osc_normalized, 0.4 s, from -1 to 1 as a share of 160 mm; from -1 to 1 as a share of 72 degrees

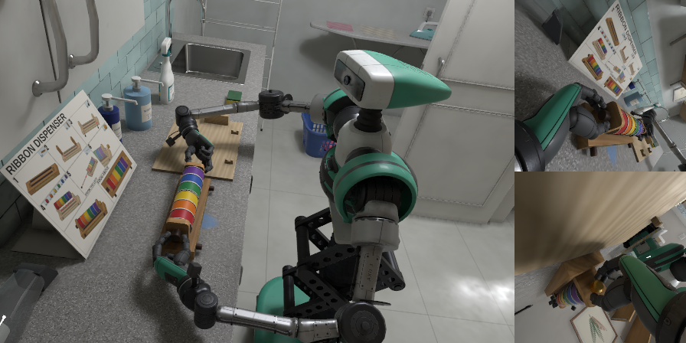R 523 -55 985, -1 100 0, -85 -1 -53, 28, tips 15 25 125, 24 68 126, 6 68 126, -10 41 61, -22 40 55. L 517 262 986, 1 -100 -1, -99 -1 14, 25, tips 15 -27 124, 24 -67 126, 6 -67 126, -10 -42 59, -22 -40 53. Base. Camera 371 937 1725, -4 -81 -59, -99 -5 13

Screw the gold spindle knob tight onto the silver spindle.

[-0.004, -0.036, 0.002, -0.005, -0.441, -0.001, 0.41, 0.000, 0.000, 0.000, 0.000, 0.000, 0.000, 0.000, 0.000, 0.000, 0.001, -0.001, 0.008, 0.003, -0.007, 0.013, 0.001, 0.021, -0.006, -0.005, 0.378, 0.000, 0.47, 0.000, 0.000, 0.000, 0.000, 0.000, 0.000, 0.000, 0.000, 0.000, 0.001, 0.007, 0.031, 0.004, 0.008, 0.025, 0.000, 0.000, 0.000]
